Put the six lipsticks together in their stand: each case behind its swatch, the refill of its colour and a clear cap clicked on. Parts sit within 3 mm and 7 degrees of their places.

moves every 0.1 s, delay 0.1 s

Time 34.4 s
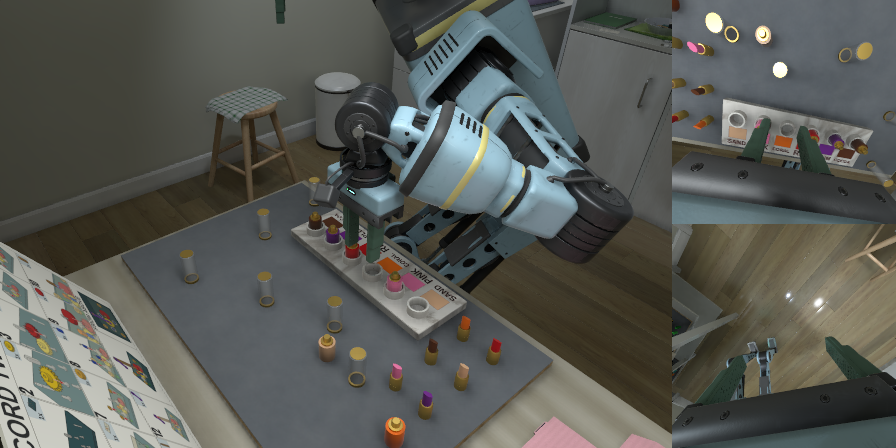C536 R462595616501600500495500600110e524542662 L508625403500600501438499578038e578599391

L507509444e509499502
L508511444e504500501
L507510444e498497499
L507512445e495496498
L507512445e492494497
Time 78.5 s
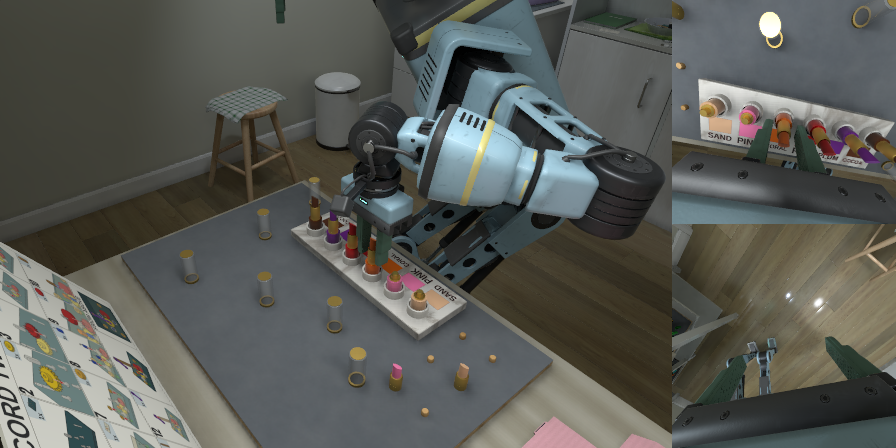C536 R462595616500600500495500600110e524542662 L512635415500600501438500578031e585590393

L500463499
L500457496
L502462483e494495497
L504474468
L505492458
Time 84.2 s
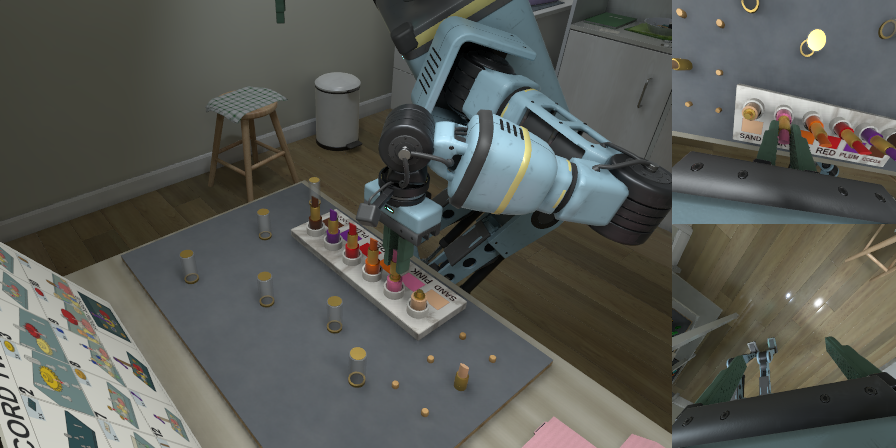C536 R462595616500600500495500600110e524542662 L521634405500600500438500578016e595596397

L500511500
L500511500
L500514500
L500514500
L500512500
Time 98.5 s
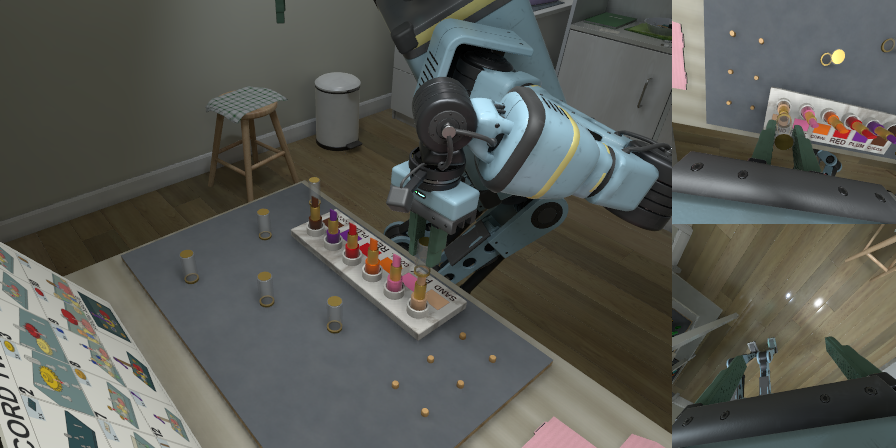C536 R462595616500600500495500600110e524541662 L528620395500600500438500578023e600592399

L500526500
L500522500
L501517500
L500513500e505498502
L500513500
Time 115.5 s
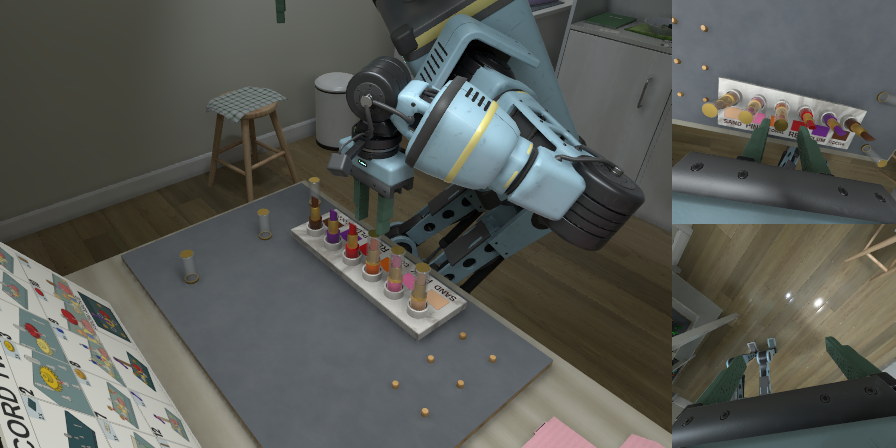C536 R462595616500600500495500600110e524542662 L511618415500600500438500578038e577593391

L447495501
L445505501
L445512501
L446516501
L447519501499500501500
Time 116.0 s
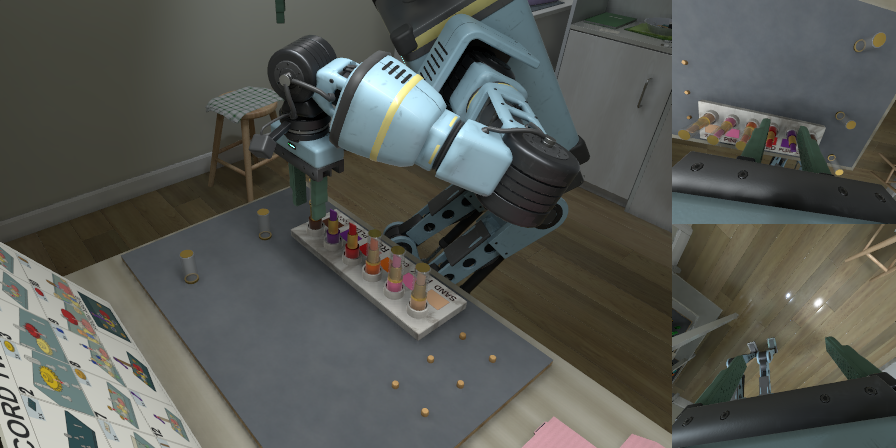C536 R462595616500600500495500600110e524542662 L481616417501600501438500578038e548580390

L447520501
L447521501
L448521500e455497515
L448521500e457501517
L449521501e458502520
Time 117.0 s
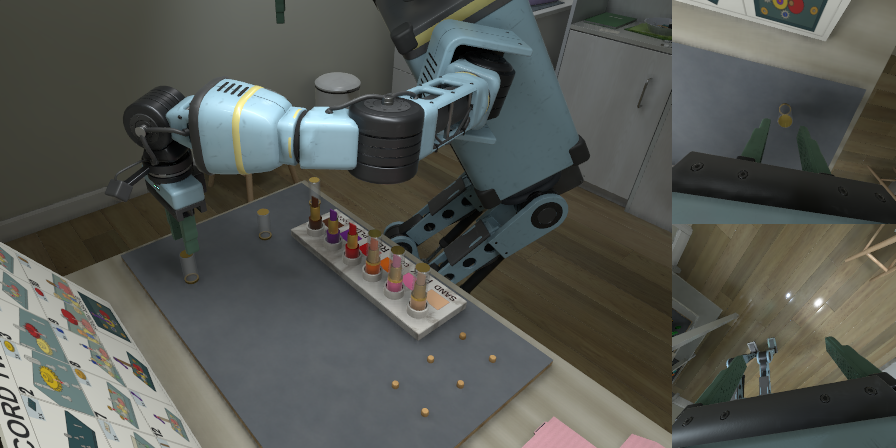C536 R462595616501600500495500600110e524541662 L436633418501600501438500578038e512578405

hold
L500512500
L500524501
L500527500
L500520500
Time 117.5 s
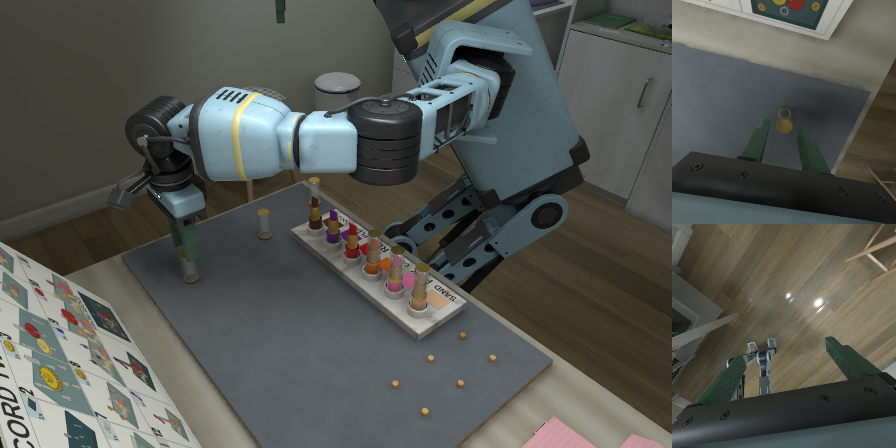C536 R462595616500600500495500600110e524541662 L437639419500600501438499578038e512580404

L500513500
L500507500e498497501
hold
hold
hold
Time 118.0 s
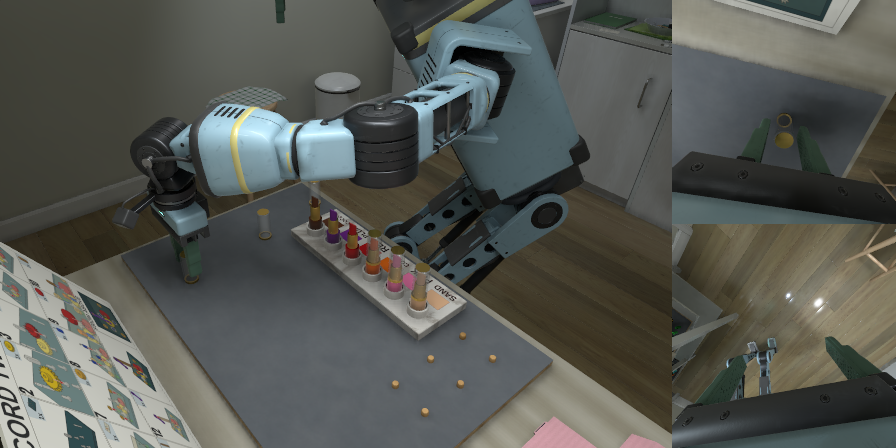C536 R462595616500600500495500600110e524541662 L437644418500600501438499578038e512580405

L500500500500500500462
hold
hold
hold
hold
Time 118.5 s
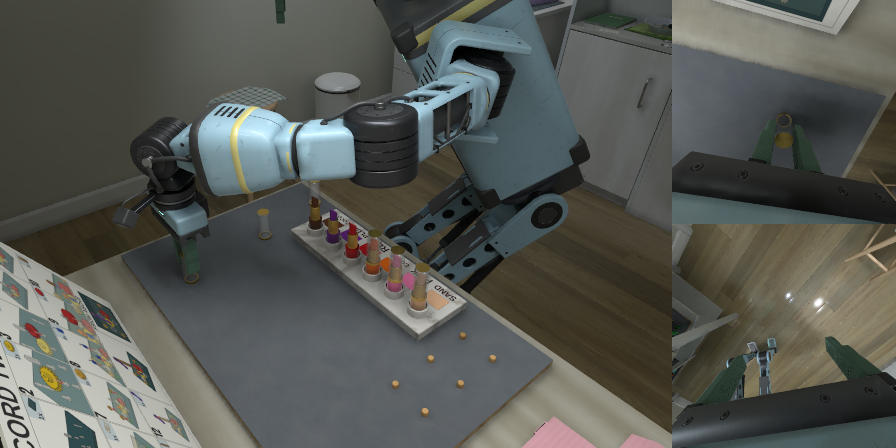C536 R462595616501600500495500600110e524541662 L437644418500600501438499578023e512580405

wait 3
L501487500
L505475500
L519469502
L533470504
L543474505
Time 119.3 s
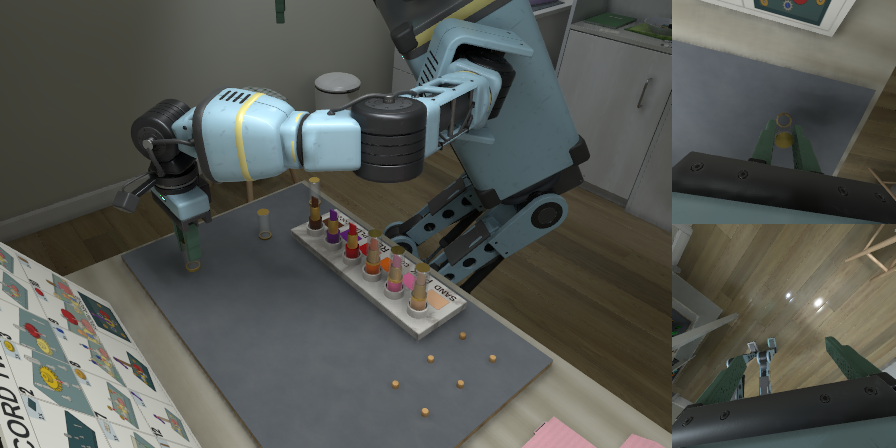C536 R462595616501600500495500600110e524541662 L442634419500600500438500579023e519576400

L547478506
L548482506e539505483
L549483506
L550485506
L550486506
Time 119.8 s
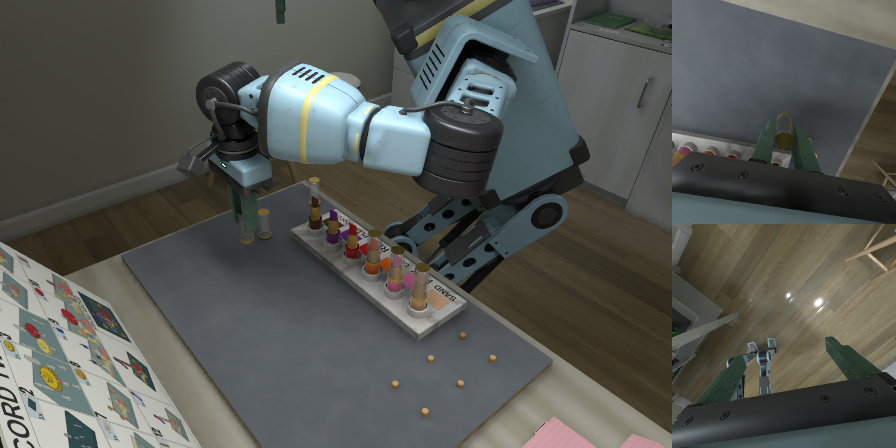C536 R462595616501600500495500600110e524542662 L464624421499600500438500579023e536577393

L550488506
L550489506
L551491506
L550494506
L542498506
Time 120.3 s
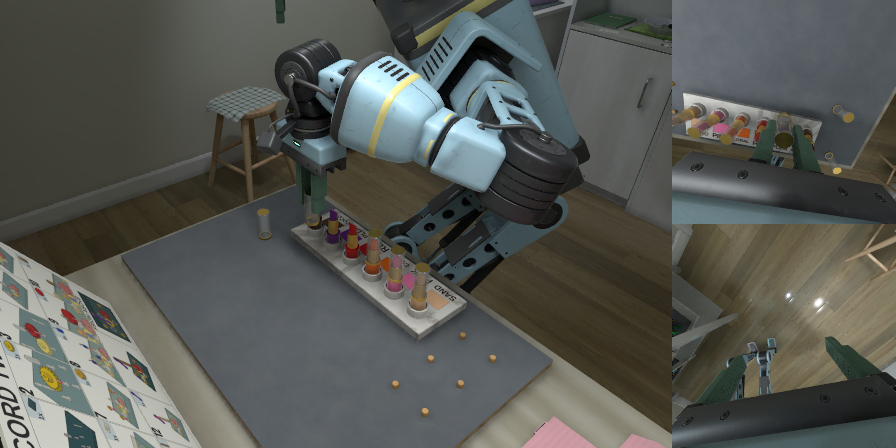C536 R462595616501600500495500600110e524541662 L491617424499600500438500578023e556583389

L531501504
L517501502
L506501501
hold
hold
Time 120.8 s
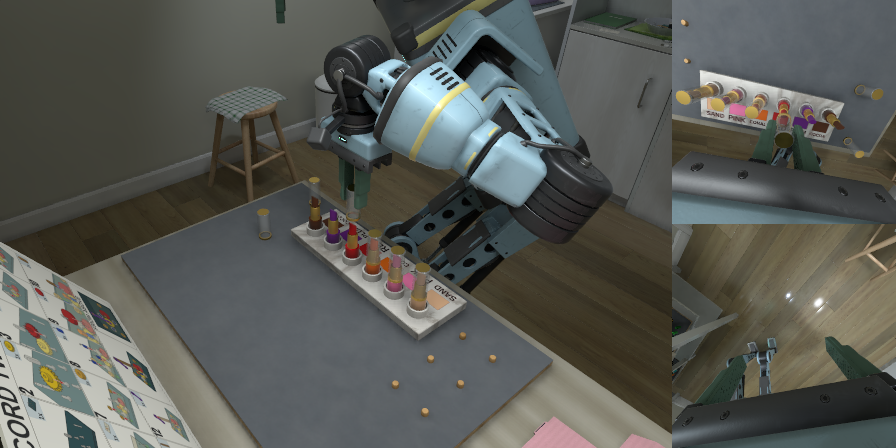C536 R462595616501600500495500600110e524541662 L505617426500600500438500578023e566589389

L500506499
L500514499e506501500
L500523499e509502501
L500527499
L500526500
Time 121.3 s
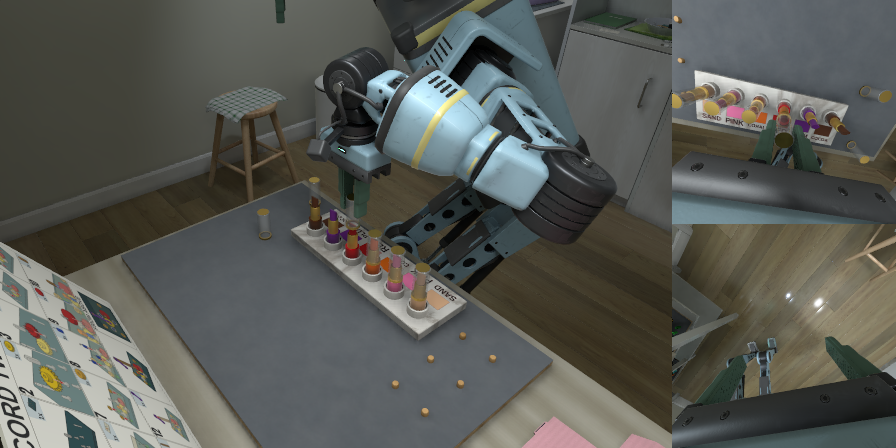C536 R462595616500600500495500600110e524541662 L505622425500600500438500578023e569590389

L500522500
L500517500
L500513500
L500515500
L500518499
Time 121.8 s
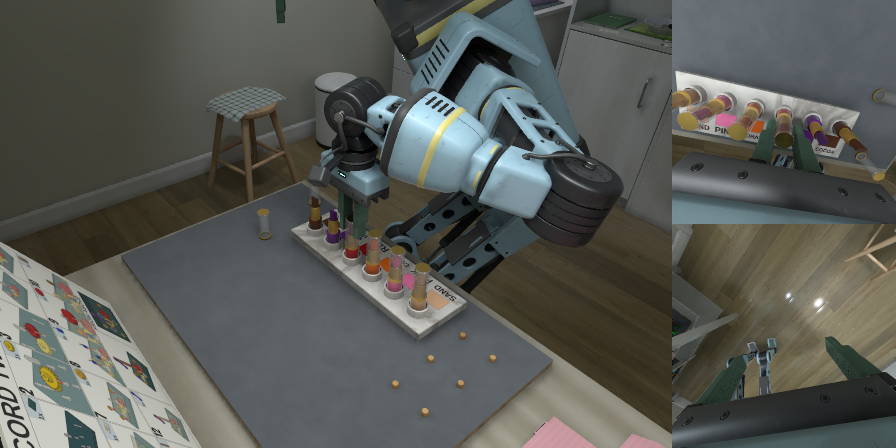C536 R462595617500600500495500600110e524541662 L505631425499600500438500578023e571591389

L500518499
L500516499
L501508500
L501500500
L501499500
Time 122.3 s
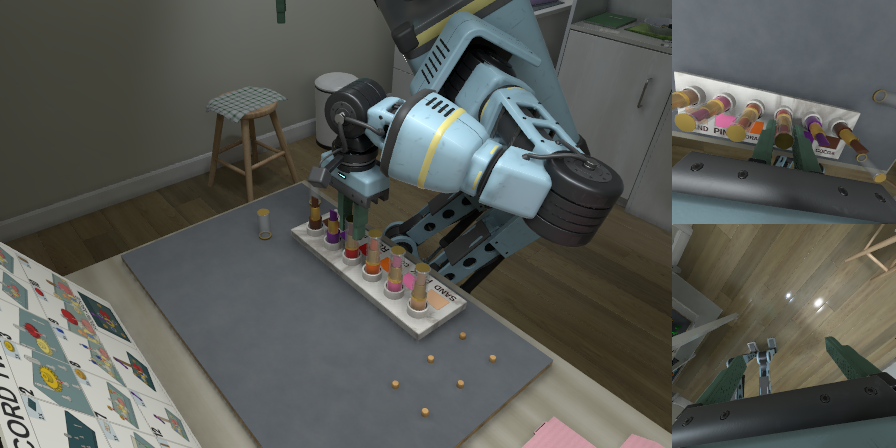C536 R462595617500600500495500600110e524541662 L504631425499600499438500578023e571592390

hold
L500499500
hold
hold
hold
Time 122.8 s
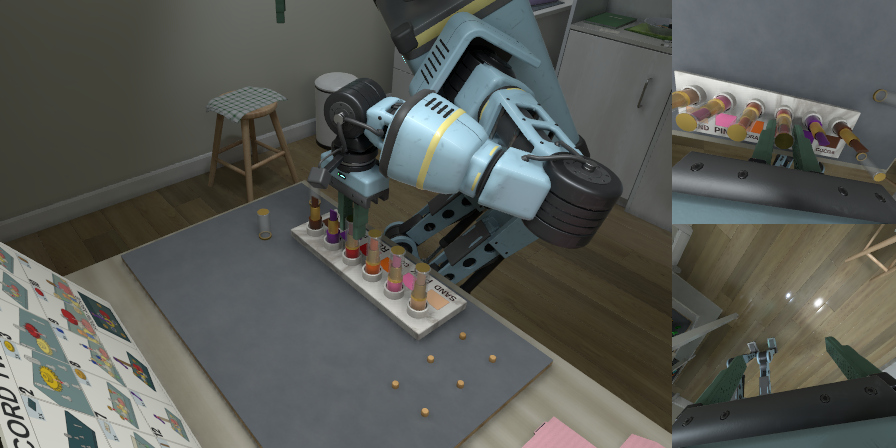C536 R462595616500600500495500600110e524541662 L505631425500600500438500578023e571592390

L500497500
L500495500
L500496500
hold
hold
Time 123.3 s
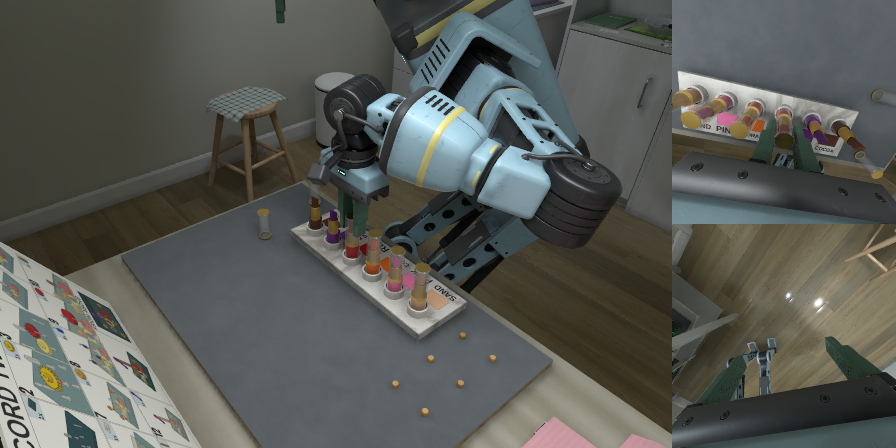C536 R462595616500600500495500600110e524541662 L505630425500600500438500578023e571591389

L500506500
L500510500500500500515
L501508500
hold
hold
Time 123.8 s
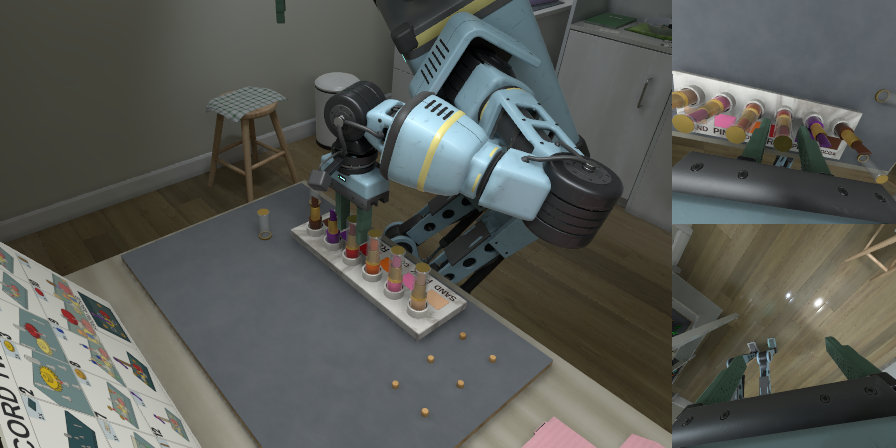C536 R462595616501600500495500600110e524541662 L505633425500600500438500578038e572592390

L500498500
L500487500
L499475501
L496464502
L491460505
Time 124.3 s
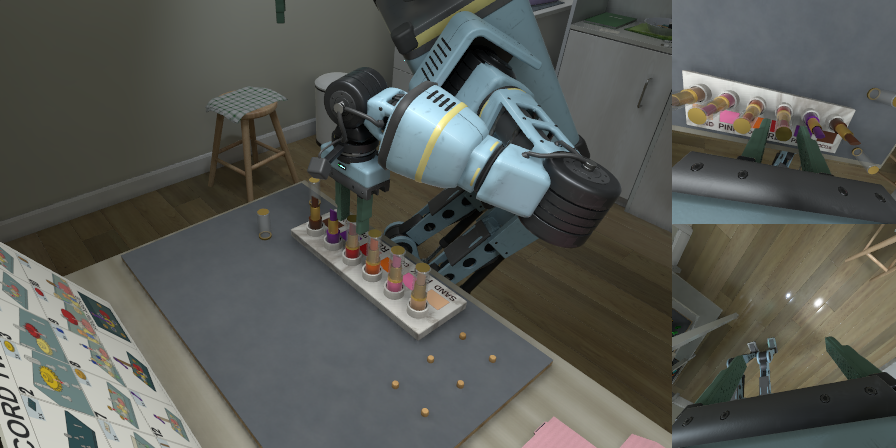C536 R462595616500600500495500600110e524541662 L504623426500600500438500578038e568590389

L477471513
L464488520
L458502523
L457510523e455481506
L458516523e455487509
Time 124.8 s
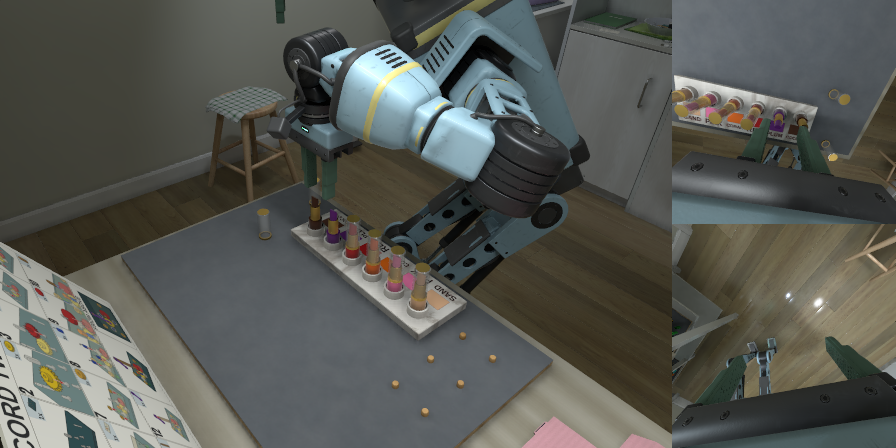C536 R462595616501600500495500600110e524541662 L489617434501600500438500578038e552580389

L459520523
L461523521
L464526519
L471525515
L480521511
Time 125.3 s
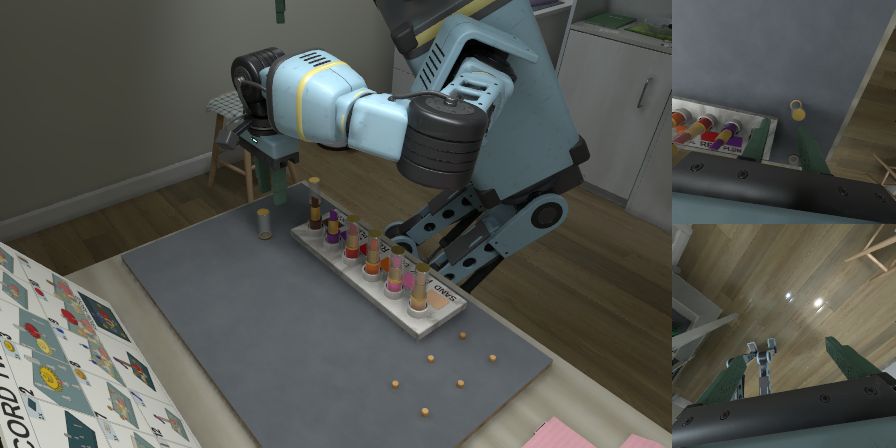C536 R462595616500600500495500600110e524541662 L469628446501600501438500578038e529574396

L490513505
L497505501
L500501500
hold
L500502500
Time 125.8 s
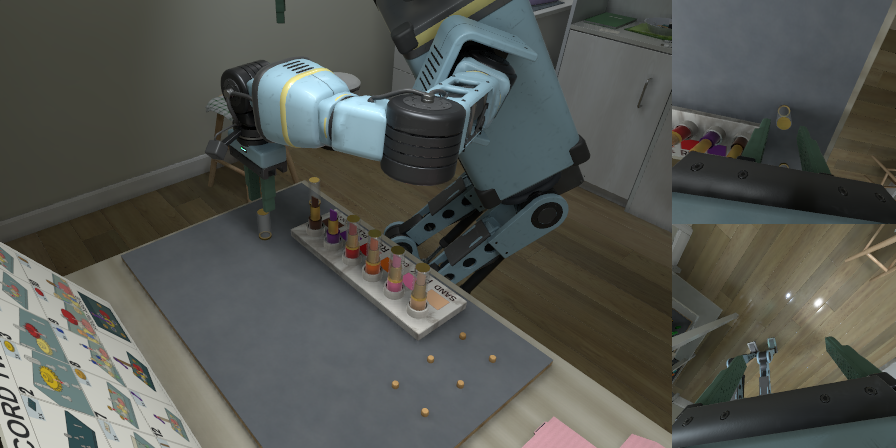C536 R462595616500600500495500600110e524541662 L465633448500600501438500578038e524575398

L500513500
L501525500
L500526500e500511498
L500520499
L500513499
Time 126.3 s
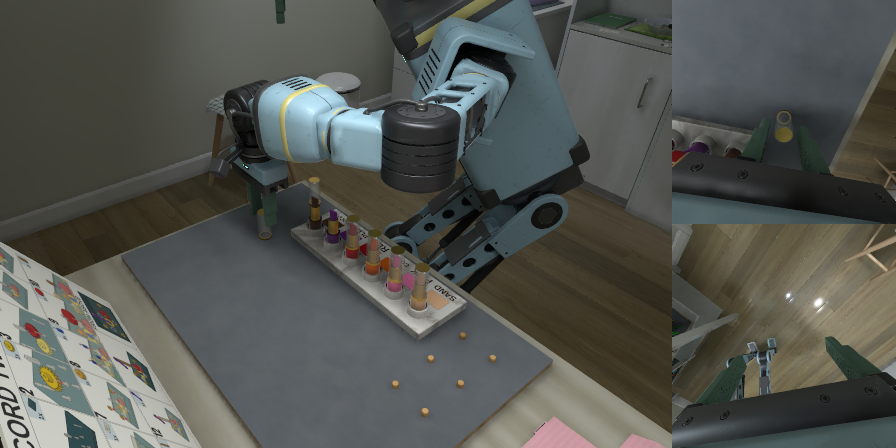C536 R462595616501600500495500600110e524542662 L465643448500600501438500578038e523578398

L500507500
hold
hold
L500500500499500500462
hold
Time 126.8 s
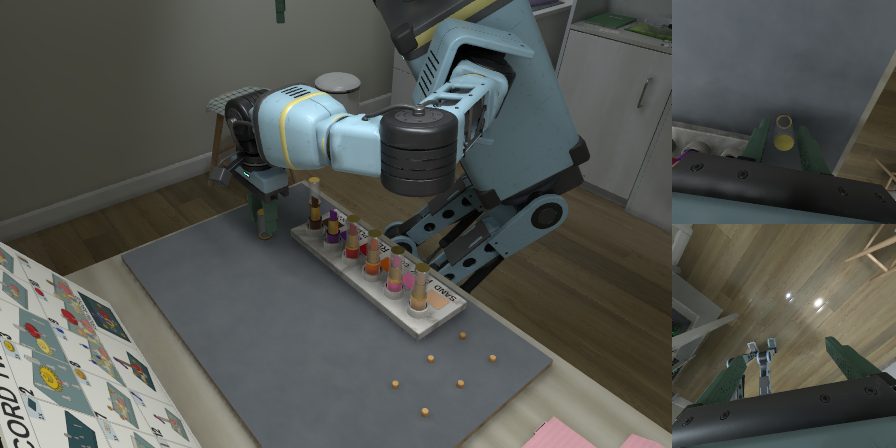C536 R462595616500600500495500600110e524542662 L465645448500600501438500578038e523579398

L500500500500500500500
hold
hold
hold
L500488500
L501476500
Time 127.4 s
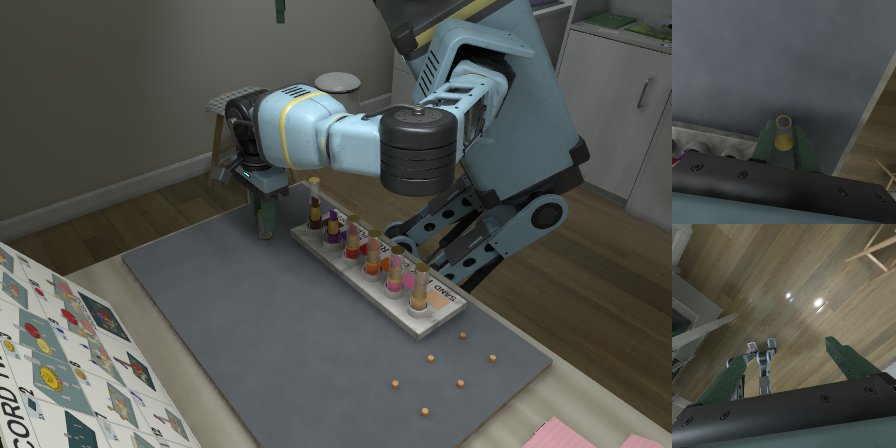C536 R462595616500600500495500600110e524542662 L465645448500600500438500578023e523579398

L506465498
L513460495
L521461492
L528467490e525500490
L534473488
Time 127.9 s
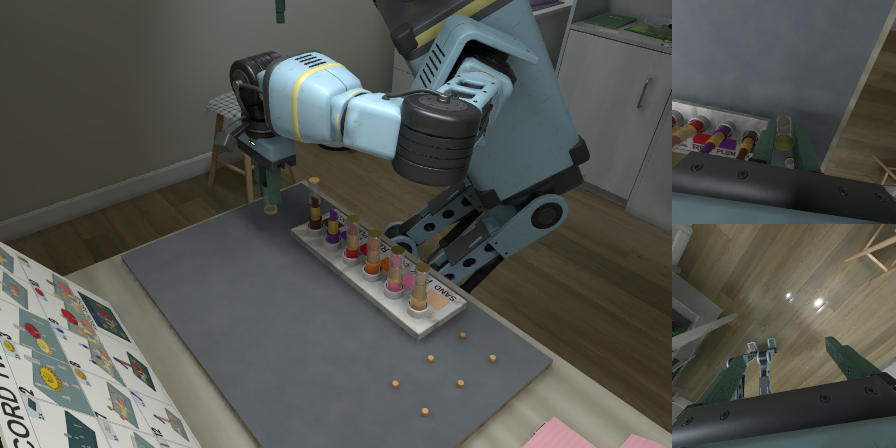C536 R462595616501600500495500600110e524542662 L470627446500600500438500578023e529574396

L538478486
L540484486
L540490486501500499500
L534497487
L526502490
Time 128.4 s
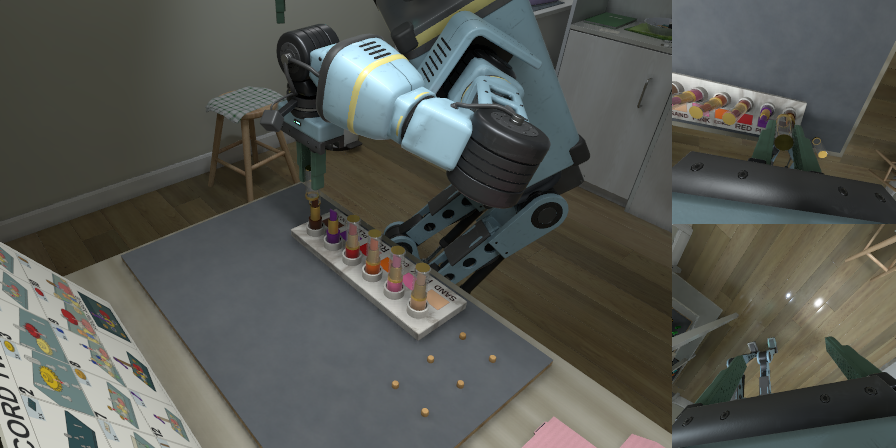C536 R462595616501600500495500600110e524541662 L492616438500600501438499578023e551580389

L514502495
hold
hold
hold
L500508499
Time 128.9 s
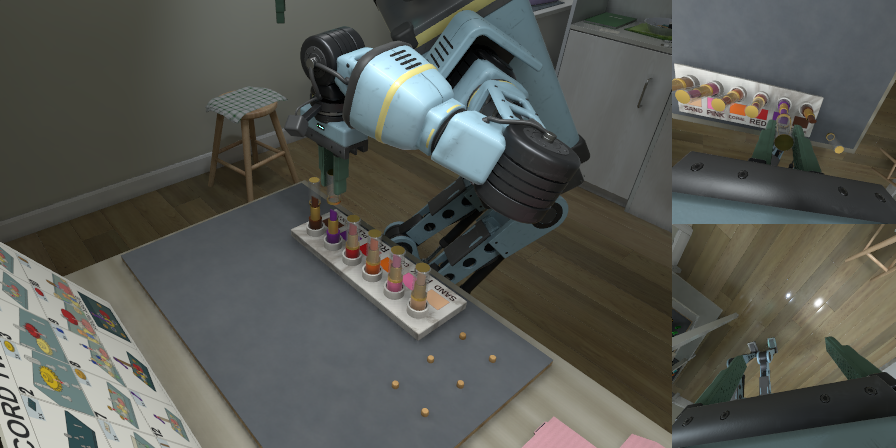C536 R462595616501600500495500600110e524541662 L497617436500600501438500578023e555581389

L500515499
L500523500
L499528500
L500527500
L500521500
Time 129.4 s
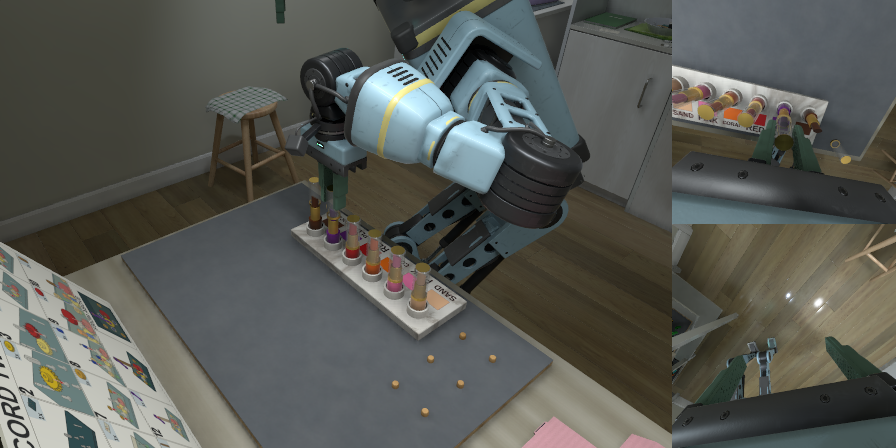C536 R462595616500600500495500600110e524541662 L497626436501600501438500578023e556584389

L500516500
L500513500
L500512500
L500515500500500500500
hold
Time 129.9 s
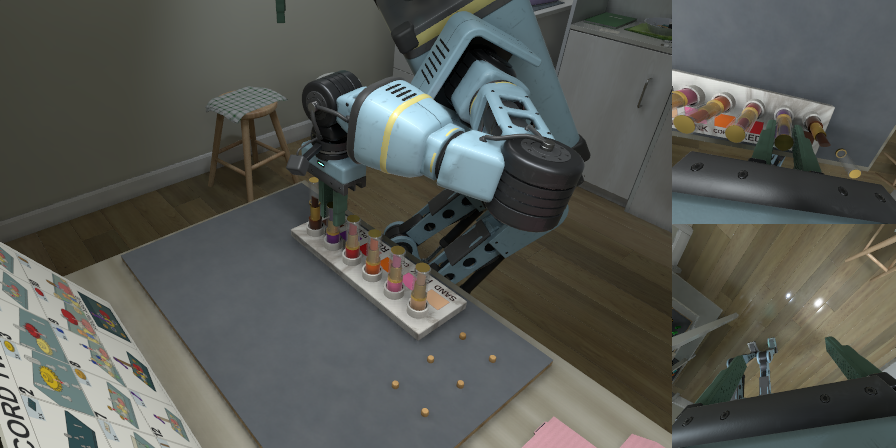C536 R462595617500600500495500600110e524541662 L497632436500600500438500578023e557585389

L500514499
L500505499
L500496500
L500494500
hold
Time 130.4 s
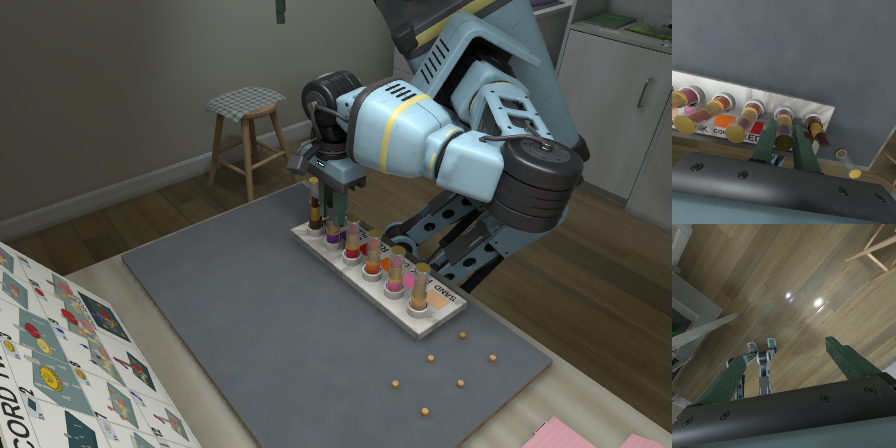C536 R462595616501600500495500600110e524541662 L497632436500600500438500578023e557585389

hold
hold
L500504500
L500508500500500500515
L500506500
